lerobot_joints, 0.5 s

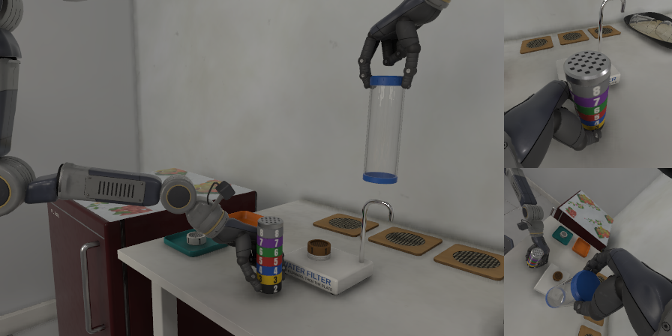R joints -9 101 91 43 -64 -116 -113, 593 -218 399, -1 0 -100, 2 100 0, 52, tips 15 13 124, 24 79 125, 6 80 126, -10 43 56, -22 42 51. L joints -30 4 -2 77 4 -33 40, 454 -74 24, 1 -54 -84, -100 0 -1, 40, tips 16 -19 124, 23 -74 125, 5 -74 125, -10 -43 56, -22 -42 51. Torso joints 656. Base. Camera -76 -592 388, 67 72 -19, 73 -68 1
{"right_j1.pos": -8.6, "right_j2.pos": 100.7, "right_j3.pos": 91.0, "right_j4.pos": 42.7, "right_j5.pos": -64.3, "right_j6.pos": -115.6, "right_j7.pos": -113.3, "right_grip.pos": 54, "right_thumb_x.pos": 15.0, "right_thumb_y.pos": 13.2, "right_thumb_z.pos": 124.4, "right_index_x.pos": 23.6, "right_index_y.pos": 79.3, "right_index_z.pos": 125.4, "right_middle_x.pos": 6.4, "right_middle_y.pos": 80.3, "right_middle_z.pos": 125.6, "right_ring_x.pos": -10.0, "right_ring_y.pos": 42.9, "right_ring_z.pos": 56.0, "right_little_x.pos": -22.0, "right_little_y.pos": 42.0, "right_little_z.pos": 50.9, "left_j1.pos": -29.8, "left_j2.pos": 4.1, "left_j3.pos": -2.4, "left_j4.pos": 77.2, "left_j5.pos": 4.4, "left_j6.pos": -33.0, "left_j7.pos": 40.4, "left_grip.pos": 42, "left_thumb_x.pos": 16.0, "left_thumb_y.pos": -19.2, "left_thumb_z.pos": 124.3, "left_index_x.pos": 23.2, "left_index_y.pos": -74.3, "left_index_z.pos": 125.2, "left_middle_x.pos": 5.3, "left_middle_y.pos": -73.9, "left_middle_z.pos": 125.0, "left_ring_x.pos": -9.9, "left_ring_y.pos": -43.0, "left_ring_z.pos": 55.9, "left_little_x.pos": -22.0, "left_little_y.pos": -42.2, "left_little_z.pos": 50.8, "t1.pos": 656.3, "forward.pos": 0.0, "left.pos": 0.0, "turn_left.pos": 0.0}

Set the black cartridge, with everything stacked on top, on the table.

{"right_j1.pos": -8.6, "right_j2.pos": 100.8, "right_j3.pos": 90.9, "right_j4.pos": 42.8, "right_j5.pos": -64.3, "right_j6.pos": -115.7, "right_j7.pos": -113.3, "right_grip.pos": 38, "right_thumb_x.pos": 17.9, "right_thumb_y.pos": 52.1, "right_thumb_z.pos": 113.5, "right_index_x.pos": 22.1, "right_index_y.pos": 58.3, "right_index_z.pos": 121.4, "right_middle_x.pos": 6.2, "right_middle_y.pos": 60.2, "right_middle_z.pos": 120.3, "right_ring_x.pos": -10.1, "right_ring_y.pos": 43.1, "right_ring_z.pos": 56.0, "right_little_x.pos": -21.7, "right_little_y.pos": 42.0, "right_little_z.pos": 50.8, "left_j1.pos": -29.8, "left_j2.pos": 4.2, "left_j3.pos": -2.4, "left_j4.pos": 76.4, "left_j5.pos": 4.4, "left_j6.pos": -32.3, "left_j7.pos": 40.5, "left_grip.pos": 28, "left_thumb_x.pos": 15.6, "left_thumb_y.pos": -18.1, "left_thumb_z.pos": 124.3, "left_index_x.pos": 22.8, "left_index_y.pos": -75.3, "left_index_z.pos": 125.2, "left_middle_x.pos": 5.3, "left_middle_y.pos": -75.1, "left_middle_z.pos": 125.0, "left_ring_x.pos": -10.0, "left_ring_y.pos": -43.2, "left_ring_z.pos": 55.9, "left_little_x.pos": -21.7, "left_little_y.pos": -42.2, "left_little_z.pos": 50.7, "t1.pos": 656.5, "forward.pos": -0.2, "left.pos": 0.0, "turn_left.pos": 0.0}
